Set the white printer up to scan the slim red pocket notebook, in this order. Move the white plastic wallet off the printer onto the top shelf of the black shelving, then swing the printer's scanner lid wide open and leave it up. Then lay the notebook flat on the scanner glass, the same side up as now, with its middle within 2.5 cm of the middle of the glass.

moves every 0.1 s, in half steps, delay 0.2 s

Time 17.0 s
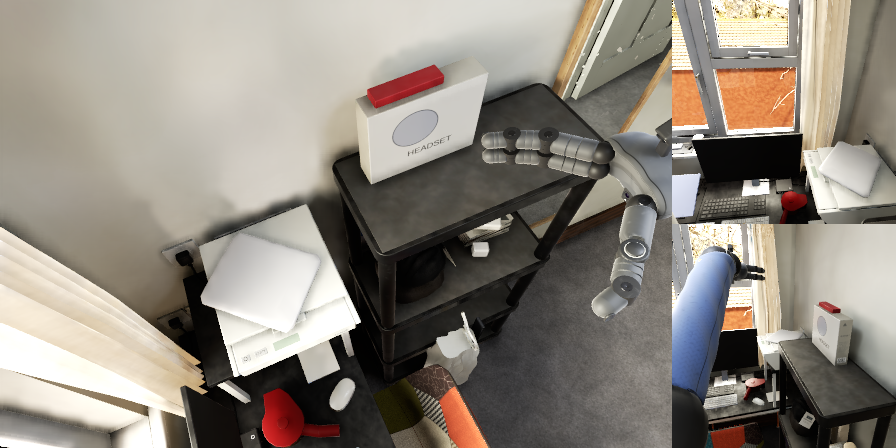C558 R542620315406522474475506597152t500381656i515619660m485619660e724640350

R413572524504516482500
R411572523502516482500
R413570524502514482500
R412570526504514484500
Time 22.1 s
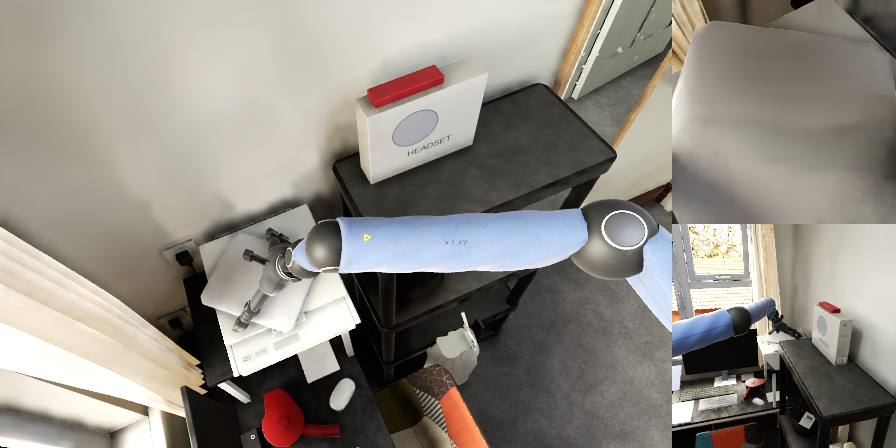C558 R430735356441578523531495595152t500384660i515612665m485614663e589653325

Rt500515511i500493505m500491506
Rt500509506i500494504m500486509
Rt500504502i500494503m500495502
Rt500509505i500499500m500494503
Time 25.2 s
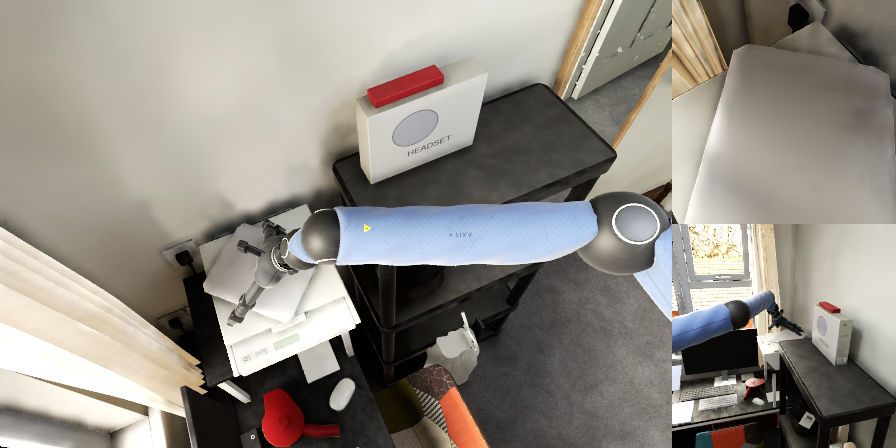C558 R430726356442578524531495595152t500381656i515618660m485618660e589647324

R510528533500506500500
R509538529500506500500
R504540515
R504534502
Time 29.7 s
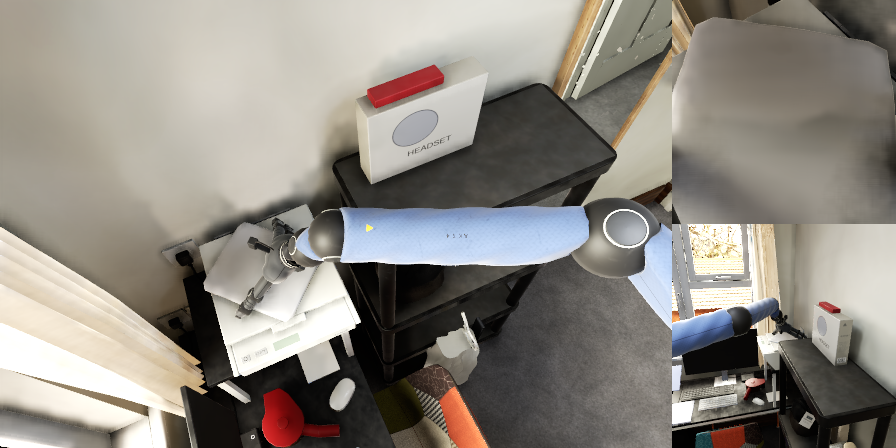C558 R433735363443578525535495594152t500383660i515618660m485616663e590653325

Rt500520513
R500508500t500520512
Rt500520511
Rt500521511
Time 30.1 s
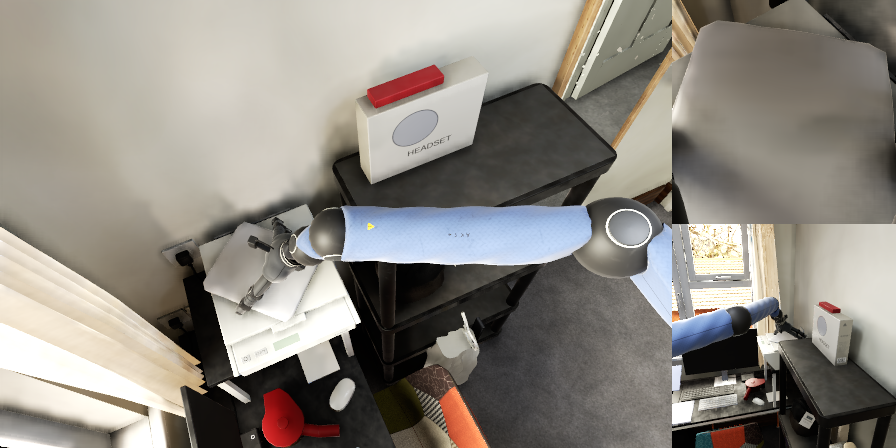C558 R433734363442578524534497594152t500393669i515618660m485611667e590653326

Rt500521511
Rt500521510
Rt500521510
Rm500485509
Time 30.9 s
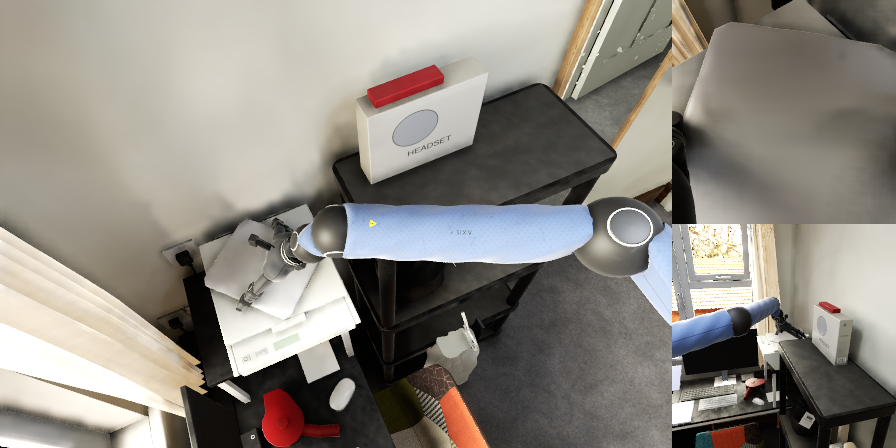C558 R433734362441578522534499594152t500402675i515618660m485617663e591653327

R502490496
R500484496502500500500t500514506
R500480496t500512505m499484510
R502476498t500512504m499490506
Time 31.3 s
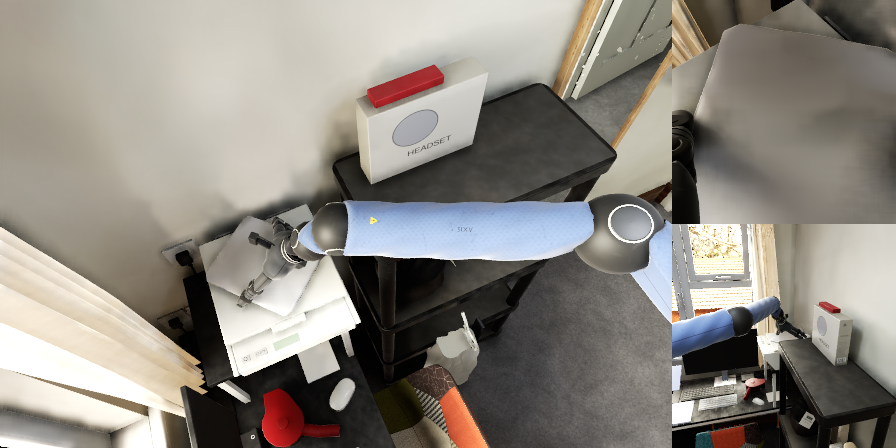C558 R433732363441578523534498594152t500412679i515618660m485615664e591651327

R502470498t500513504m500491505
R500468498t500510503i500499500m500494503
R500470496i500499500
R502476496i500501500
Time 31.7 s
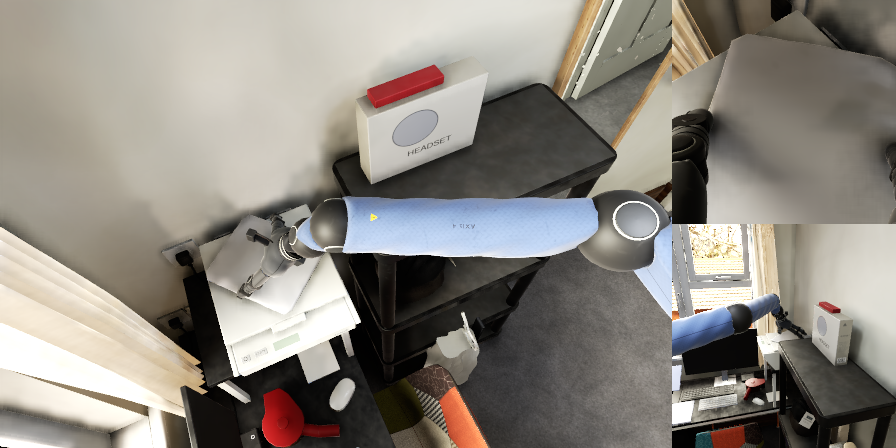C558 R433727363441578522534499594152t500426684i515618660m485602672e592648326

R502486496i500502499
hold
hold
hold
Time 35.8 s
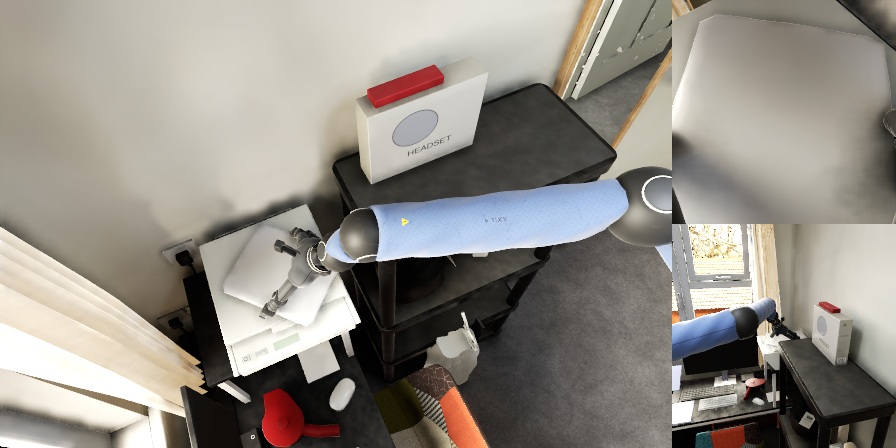C558 R449734358443578525536496593152t500392666i515596673m485608667e606649337

R555504462502492496500
R542504471m500487507
R529504479500494498500
R516504488
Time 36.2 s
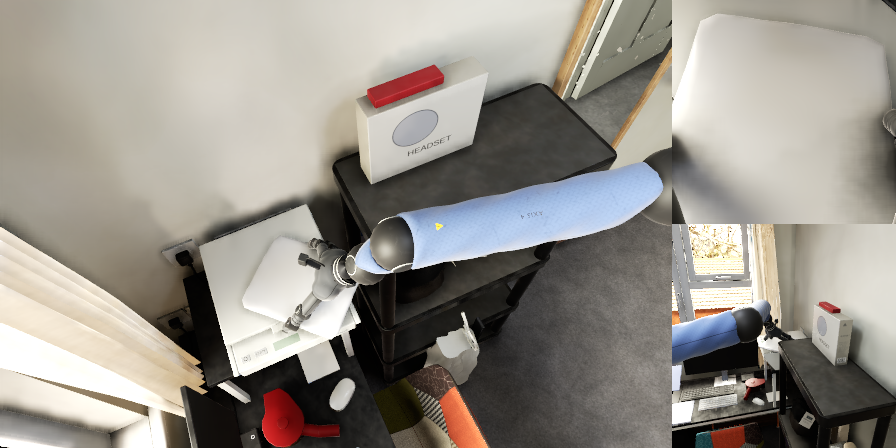C558 R462734349442578523532496595152t500392666i515595673m485608667e619646343

hold
hold
hold
Rt500504502m500493504
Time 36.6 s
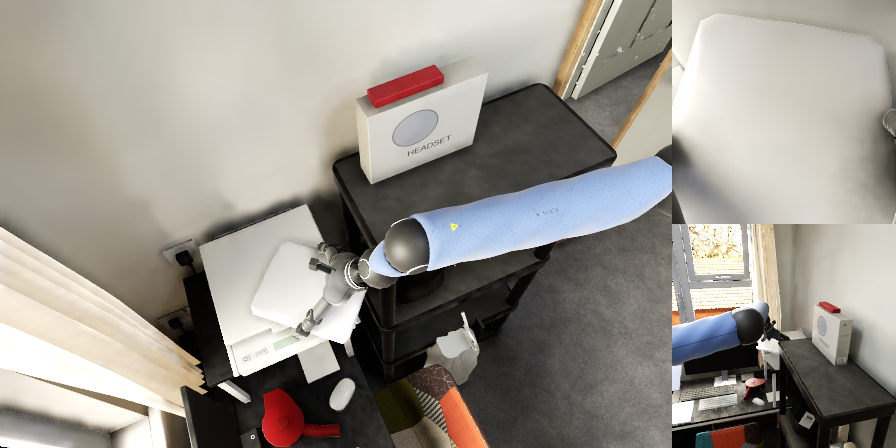C558 R465734348442579522530496595152t500392666i515595673m485608667e621646344

Rt500499500m500499500
Rt500498499i500502499m500501499
R500502496t500497498i500503498m500503498
Rt500497497i500505497m500504497
Rt500493493i500514492m500509494
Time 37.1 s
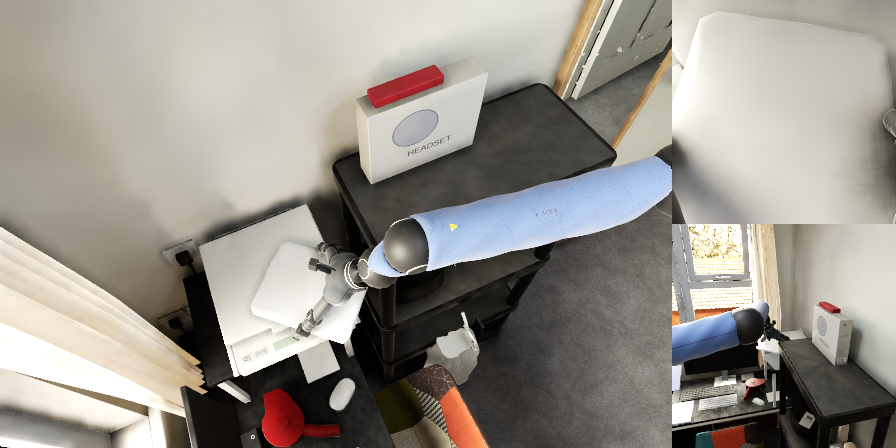C558 R465735348442579522530496595152t500390665i515596673m485610665e621646344

Rt500493493i500517490
Rt500494495i500516491
Ri500510494m500501499
R498498498500500498500
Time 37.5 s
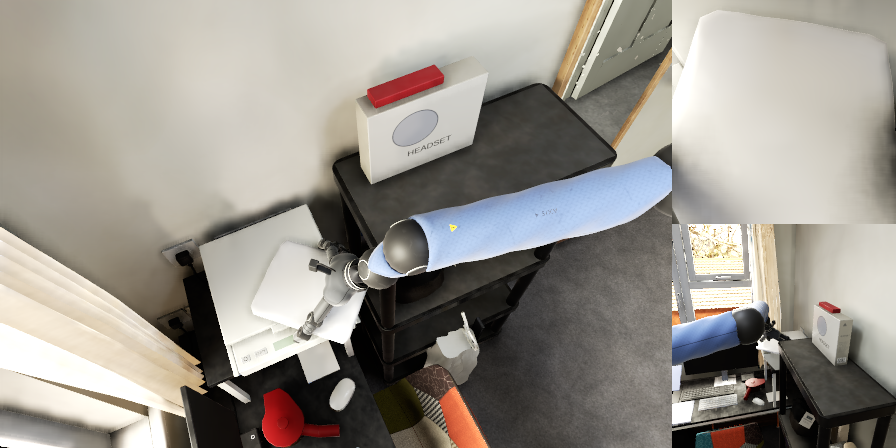C558 R465735348442579522530495595152t500383658i515613663m485618660e621646344

R498498498499502494500
R498498498496502485500i500501499
R498498498490502479500
R498498498489504473500
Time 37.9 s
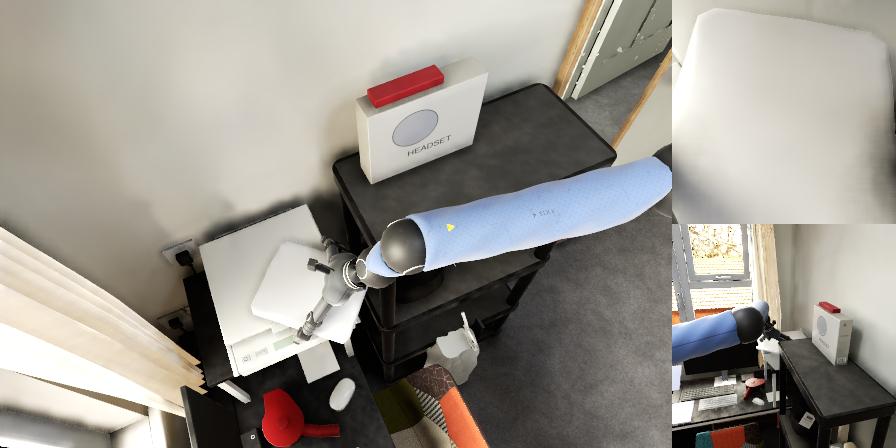C558 R465735348445581521530495595152t500381657i515618661m485617661e619645344

R498496498488504468500
R498496498488504466500
R500498498488504466500
R500498498488504468500
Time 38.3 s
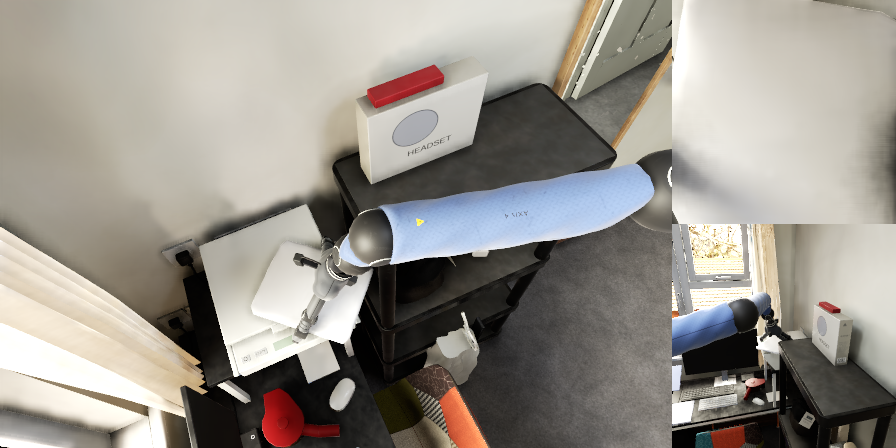C558 R465735348462591515531498595152t500381657i515618661m485617661e608641337

R500496498487504470500e400488413
R500496498491504475500
R500494498496504481500e424494426
R500496498497502490500
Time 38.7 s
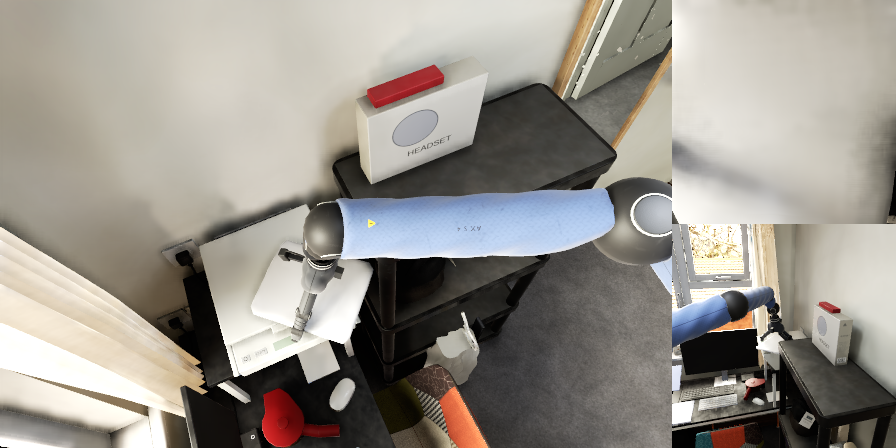C558 R466736348482598506533500594152t500381657i515618661m485617661e591638323

R502496498
R504498498500500498500
hold
hold
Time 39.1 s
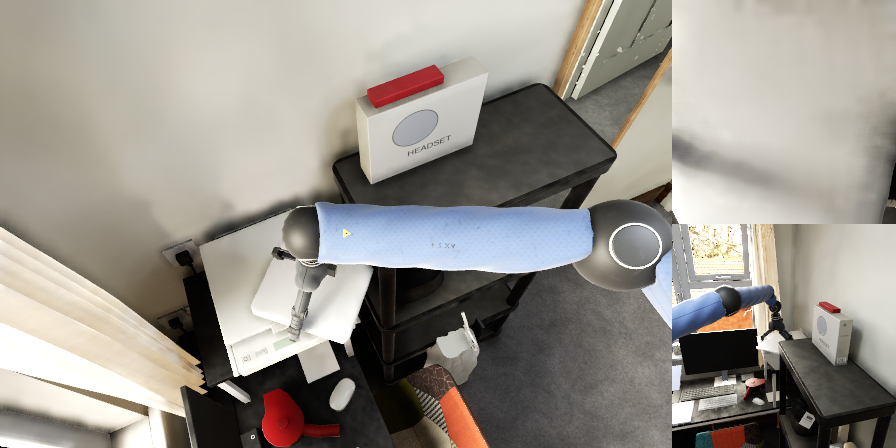C558 R466735348488599504534500594152t500381657i515618661m485617661e582637314

R502500498t500509508i500491506m500491506e495502493
R500504498502500502500t500513511i500487509m500487509e495498495
Rt500513510i500488508
Rt500513509i500491506m500491506
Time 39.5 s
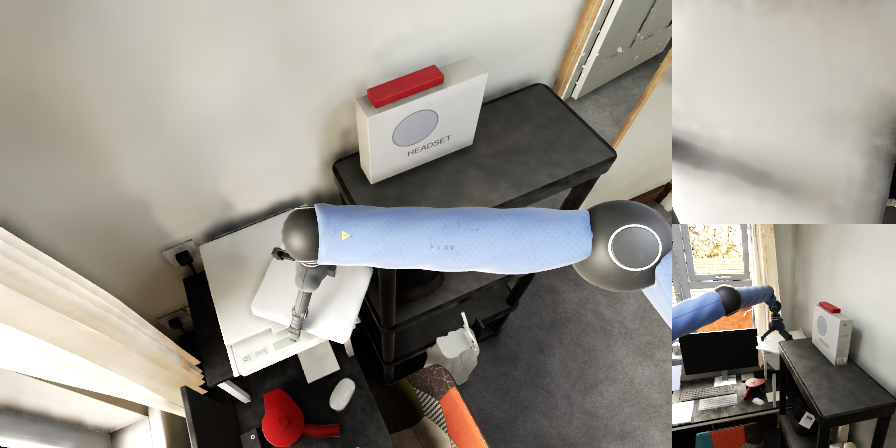C558 R466736348489599505535500594152t500385661i515614663m485614663e581636313

Rt500504502i500495502m500494503
Rt500512506i500488505m500487506
R502500498t500520510i500482509m500480509
Rt500524511i500480509m500479509
Ri500481509m500480509
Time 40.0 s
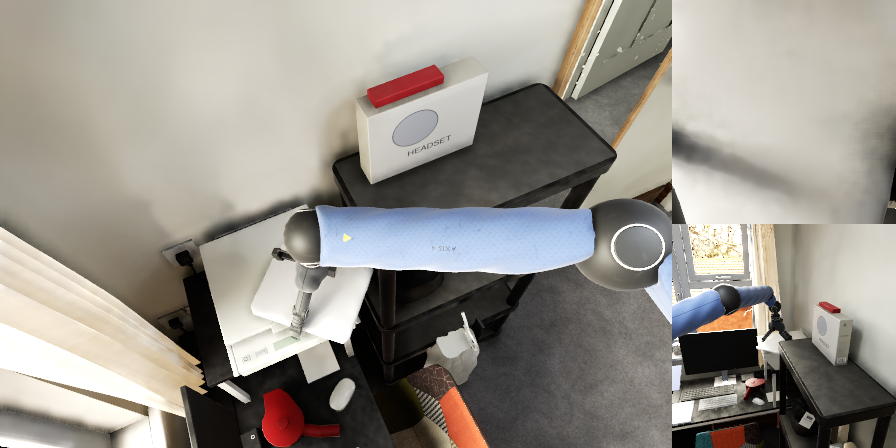C558 R465736348488599505535499594152t500390665i515607667m485608667e582635313

R500496496t500524511i500482508m500481509
R502492496e489494489
R503484494e493488489
R505476493e495484489
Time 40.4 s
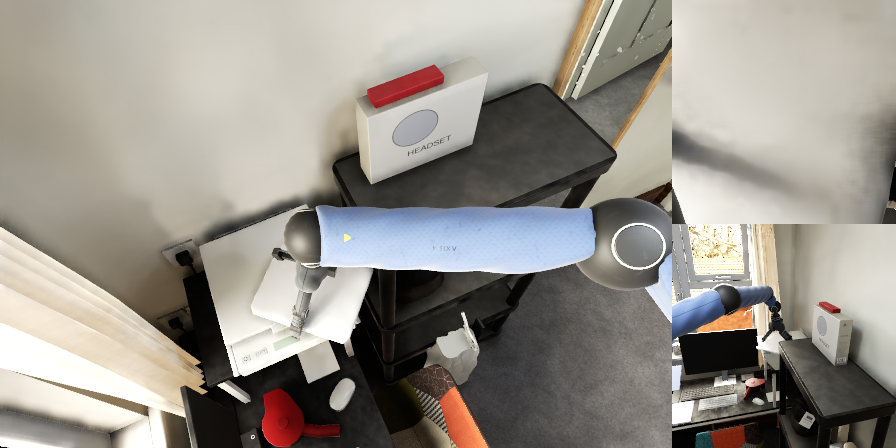C558 R465736348488599505535499594152t500390665i515606668m485607667e582635313

R505470493
R507468491
R507468489
R507470489
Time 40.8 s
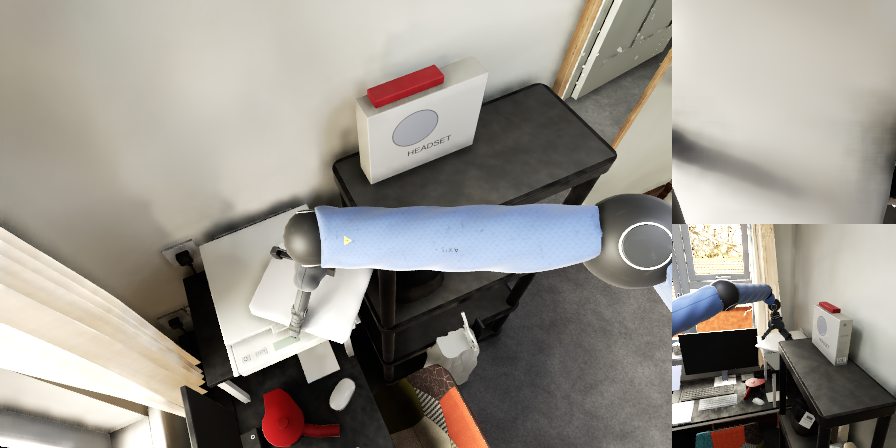C558 R465732347488599505534499594152t500391665i515606668m485607667e583630312

R505476491
R503484492
R503492494
hold
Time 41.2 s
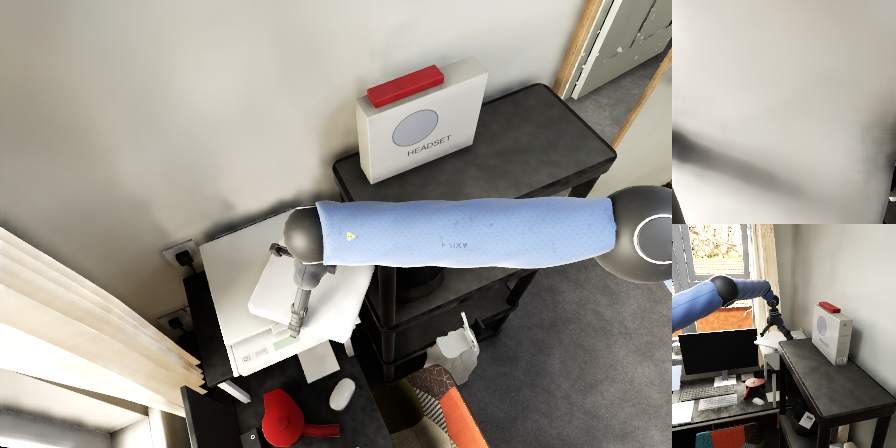C558 R466727346488599505535499594152t500391665i515606668m485607667e584627312

hold
R506484483500502500500
R508468467t500525512i500483508
R513446445500504500500
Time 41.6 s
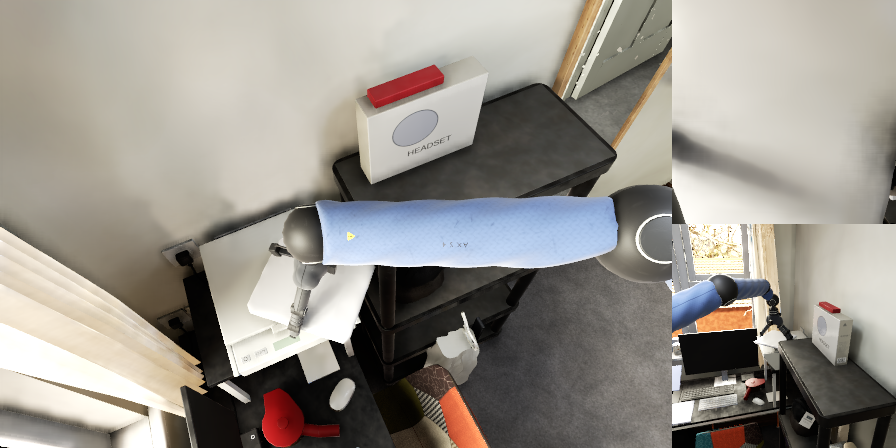C558 R467726345488599505535499594152t500391665i515606668m485607667e585625312

R517430429500506500500e516446488
R518422418498506500500e517430478
R523418412498506500500
R534418419498508498500
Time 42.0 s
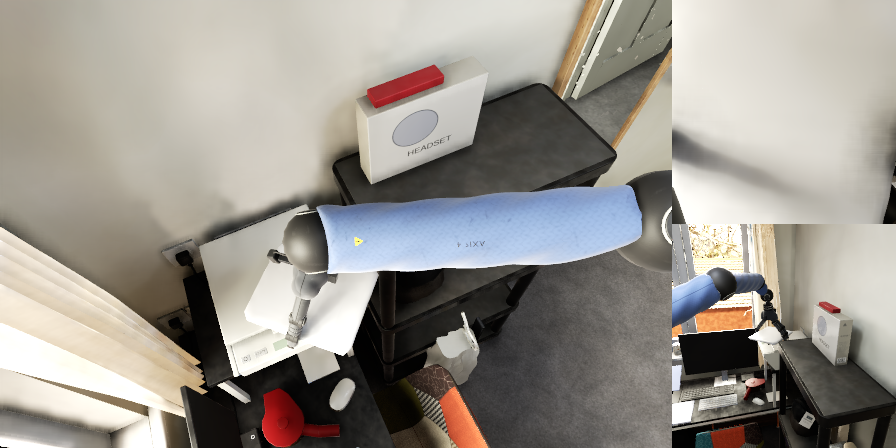C558 R468717336488599506537499593152t500391665i515607668m485607667e588618311

R550420434498510498500
R573432462498512500500e564432508
R596446489498514500500e584436524
R610466519498516500500e590460543
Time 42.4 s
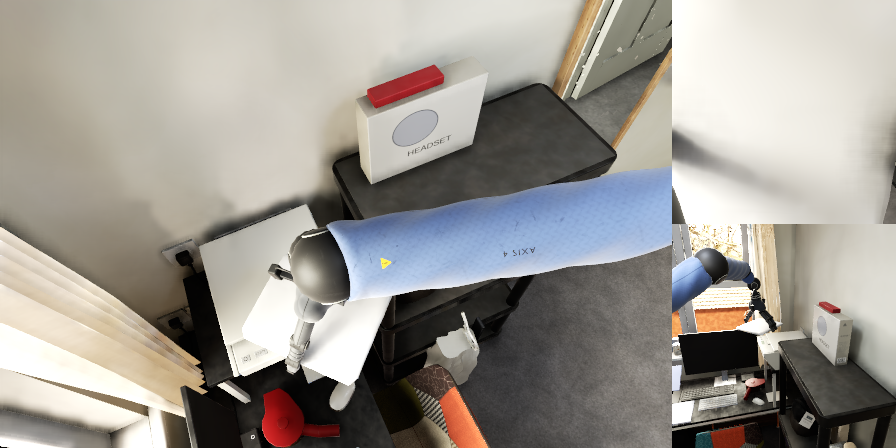C558 R476699318488599507544499590152t500391665i515607668m485607667e600599310

R612484540498516498500e592484555
R608494553498514498500e592492555
R604496555496514498500e591496551
R604496555498514498500e593494545
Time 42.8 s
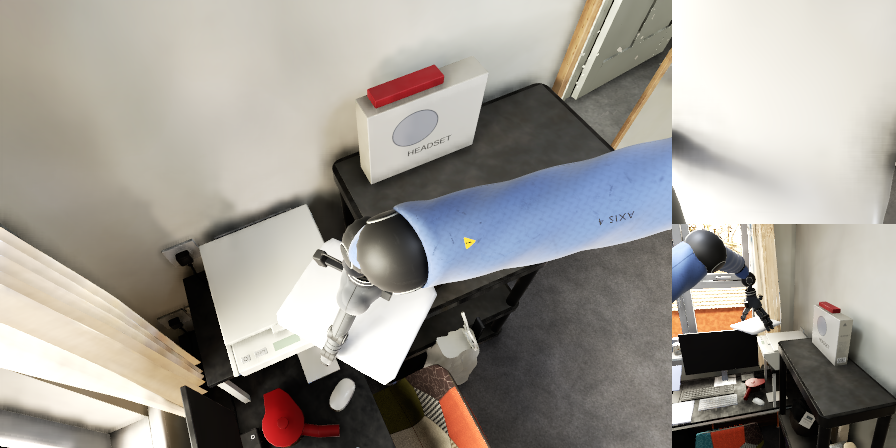C558 R498693323489599509553499585152t500391665i515607668m485607667e620592319

R603496551498514498500e592474523
R603496549500514498500e591470517
R603496549500514498500e590486523
R602498553500514498500e589500529
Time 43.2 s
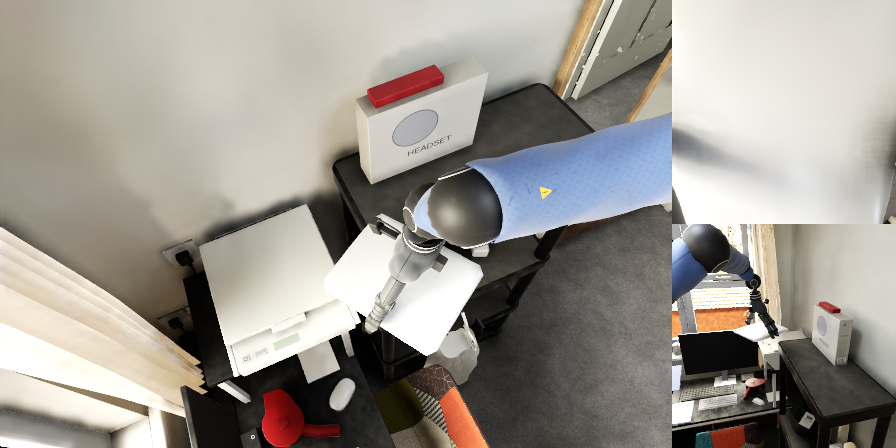C558 R520693335490599508561500579152t500391665i515607668m485607667e640587326

R602498555498516498500e589504527
R600498552498516498500e588504523
R600498552500514498500
R601496550500514498500
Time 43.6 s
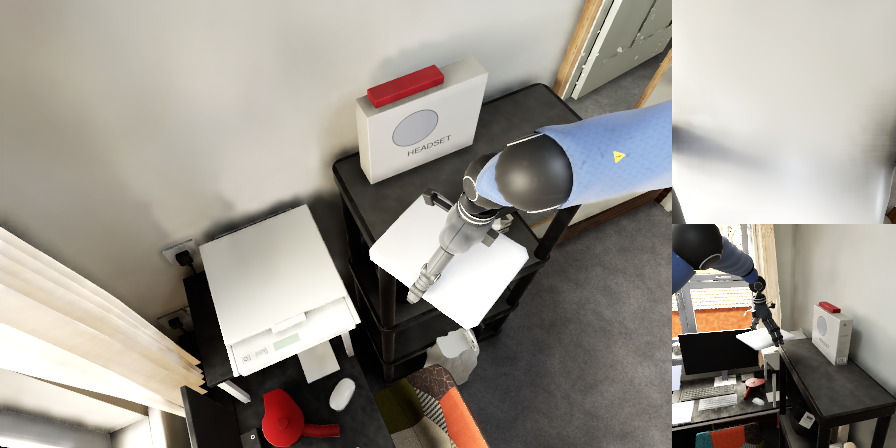C558 R541693346490599509570500572152t500391665i515607668m485607667e660587331

R601494550500514498500
R603496551500514498500
R601498550500514498500e588508507
R601496550500514500500e586508502
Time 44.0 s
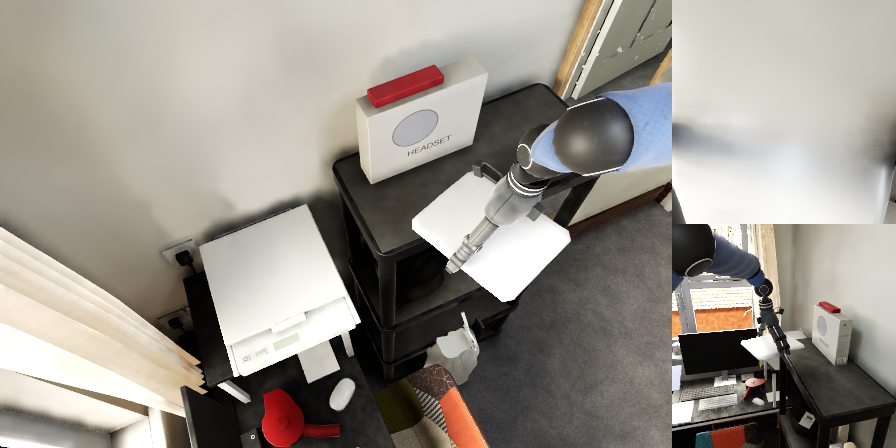C558 R560693356492599510576500565152t500391665i515607668m485607667e675588333

R601496550500514498500e583510500
R600496552500516498500e581514500
R600496554500516498500e577516499
R594498560500514498500e569516498
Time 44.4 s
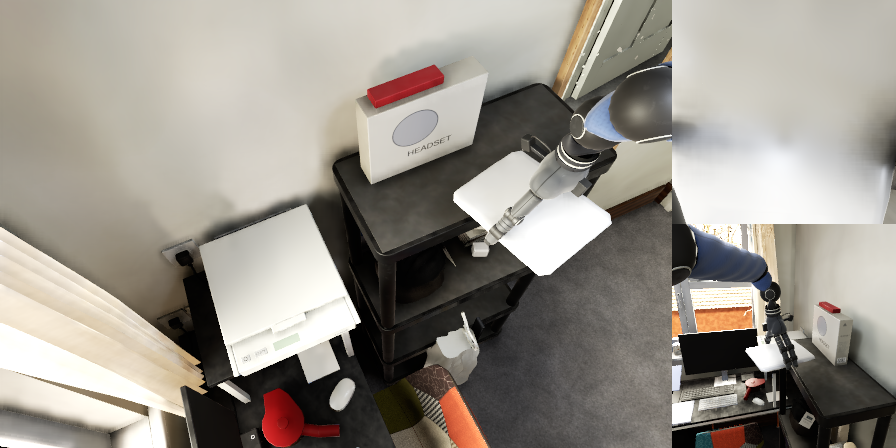C558 R582693368492599511582500557152t500391665i515607668m485607667e694589334

R586500569502514498500e556518501
R568504585502514498500e534520506
R547506596500512498500e507522513
R518510605500512498500e473522521
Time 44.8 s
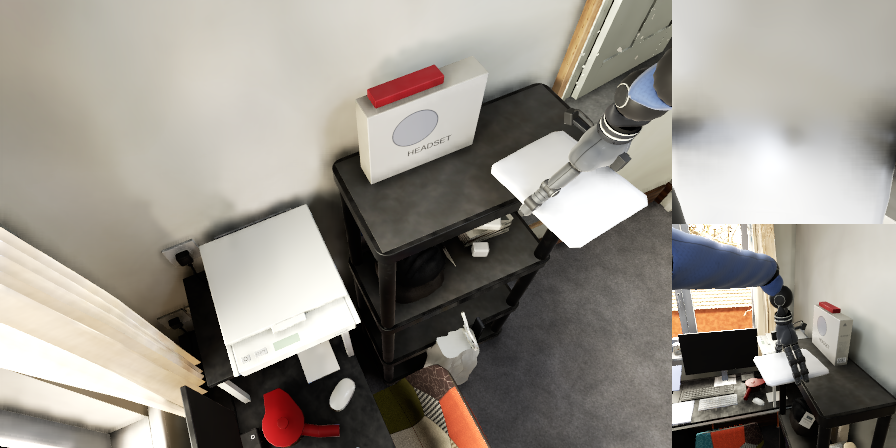C558 R602693381494599511588500548152t500391665i515607668m485607667e709592333

R493512608502510498500i500484507m500480509e449522526
R475514610504508498500e430524530
R467516607e418528530
R464520596502504500500e414532530
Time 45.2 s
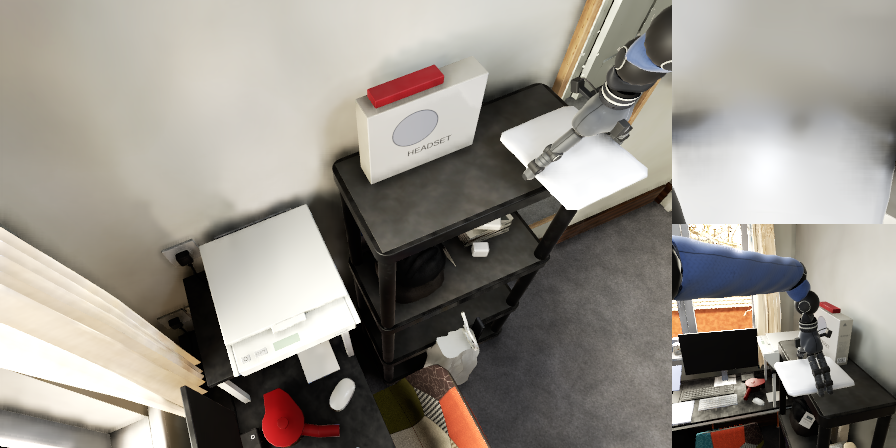C558 R608695403495599511591500541152t500391665i515607668m485607667e706596336

R466528583502504500500
R469540555504504500500
R475548527
R483542506
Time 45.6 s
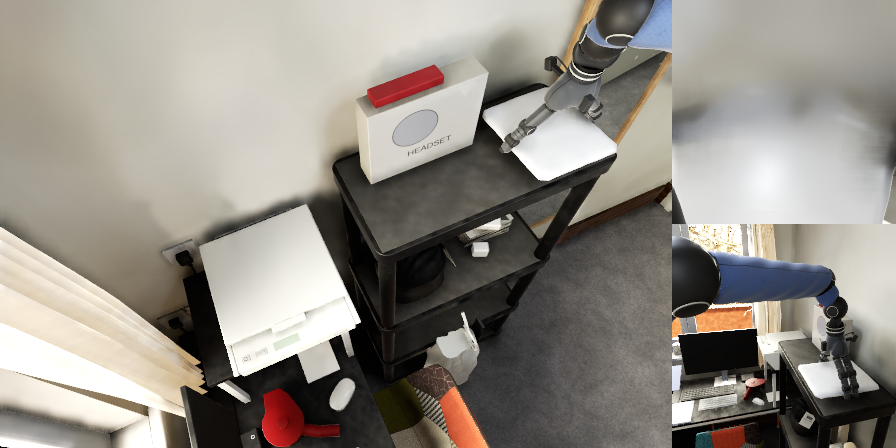C558 R602701424496599510593500538152t500391665i515607667m485607667e689602342

R492528497
R497512496
hold
R497502496
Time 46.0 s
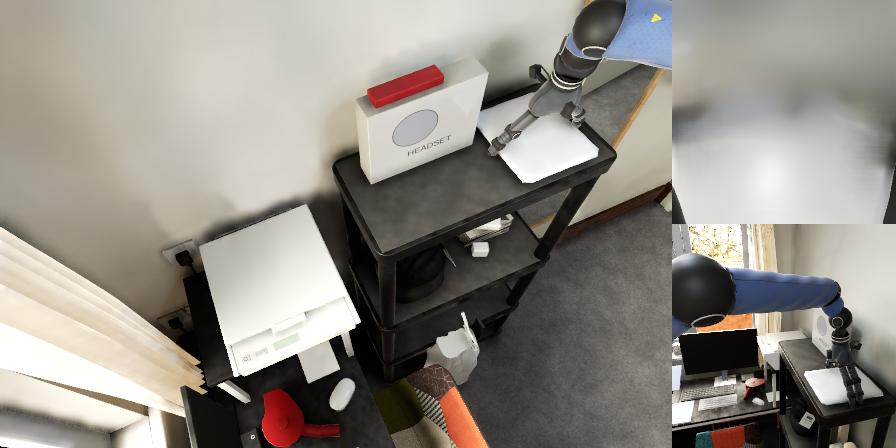C558 R599710428496599512593500537152t500391666i515607667m485608667e686607345

hold
Rt500516508i500488506m500486507
Rt500506503i500496502m500495503
Rt500499499i500501499m500501499
Rt500498498i500502498m500502498
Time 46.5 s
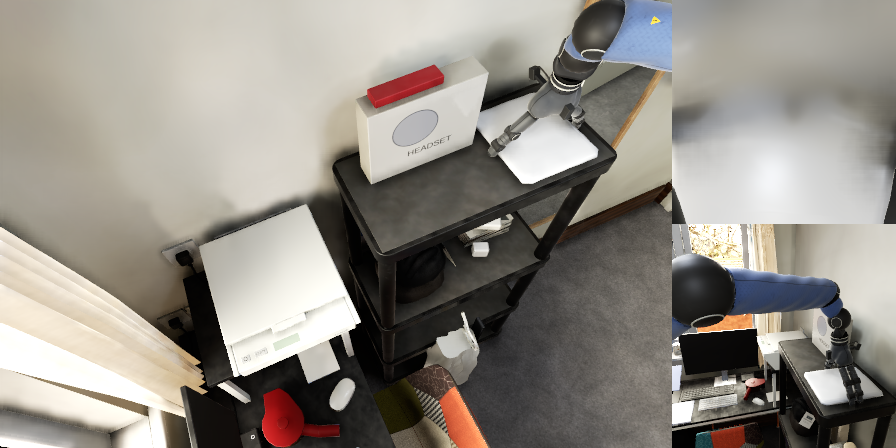C558 R599710428496599513593499537152t500391666i515607667m485608667e685607345

Rt500497497i500503497m500503497
Rt500496497i500505497m500504497
Rt500491492i500509495m500510494
Rt500493494m500510494
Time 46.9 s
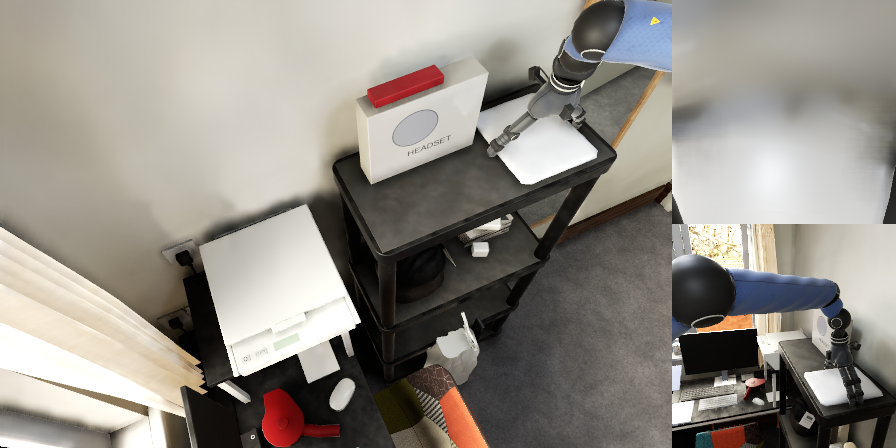C558 R599710428496599512593499537152t500388663i515610665m485611664e685607345

Ri500505497
R498494496t500506505i500495502m500495503
R499478492t500513511i500488508m500487509
R500458486t500513511i500487509m500487509
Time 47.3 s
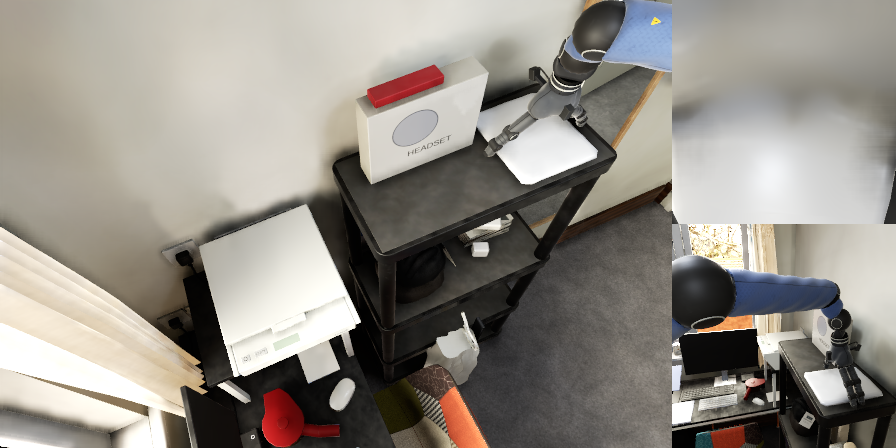C558 R599710428496599512593499537152t500381657i515618661m485619660e686607345

R501430474502502502500t500512509i500489508m500489507
R499414458505504507500t500512508i500486509m500490506
R492422433510510515500t500512508i500487509m500486509
R486442412513516524500t500510507i500488507
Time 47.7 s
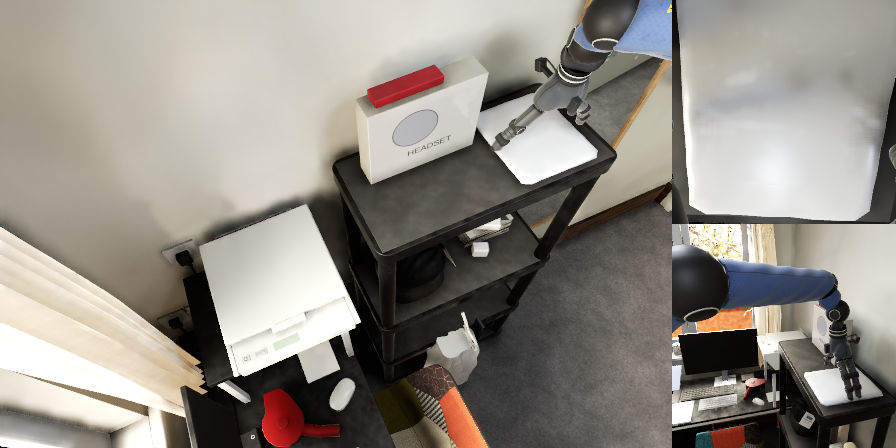C558 R599698424494599514593501536152t500398670i515602671m485604670e691601341

R481456403517518528500t500510504i500487504m500489506e615502480
R477464403517518530500t500510502i500485502m500487503e605508480
R467470403512520532500t500509500i500488500m500487501
R461478405508520533500t500504499i500490499m500488500
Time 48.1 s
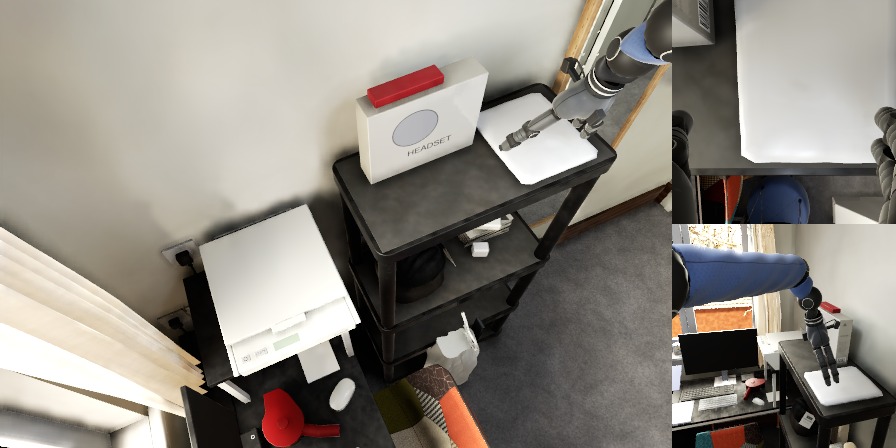C558 R596689408481595526596512526152t500410677i515587678m485592677e708599338

R454484412504520533500t500505499i500490499m500489499
R451488420500520532500t500508500i500489500m500488500
R448494429496522534500t500509500i500488500m500488500e530530506
R445500435492520533500t500509500i500489500m500487500e523532509
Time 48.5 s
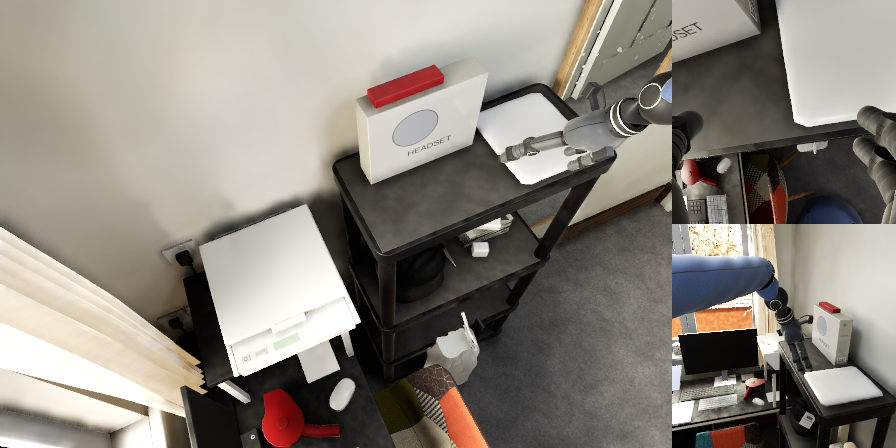C558 R588685390465586536594533513133t500418677i515572678m485575678e723602335

R446506443490520533500t500508500i500495500m500495500e516536514
R446508449488518533500t500508500i500496500m500495500e512540518
R445510453486518533500t500509500m500497500e510542519
R447510457486518533500t500504500i500499500m500499500e508544519
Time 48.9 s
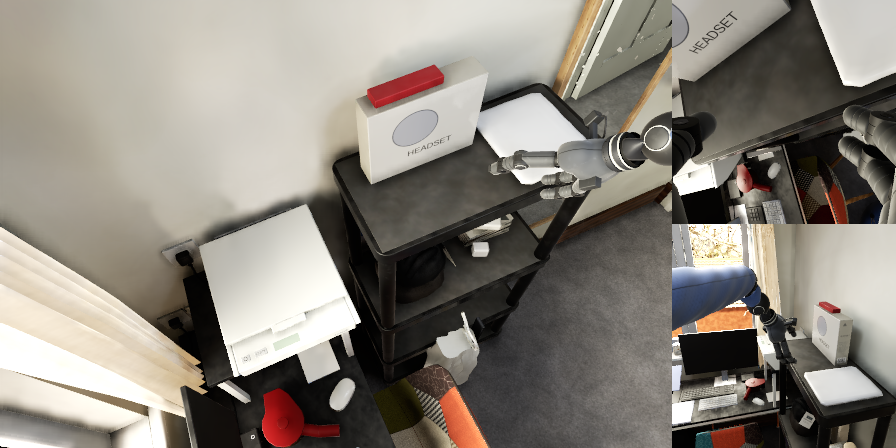C558 R575685377450577539583556495109t500430677i515561678m485563678e726608337

R448510460484518532500t500505500i500493500m500492500e508544519
R450510460484516532500t500501500i500499500m500499500
R450510462486518533500t500502500i500498500m500498500
R452512462486518533500t500503500i500503500m500502500
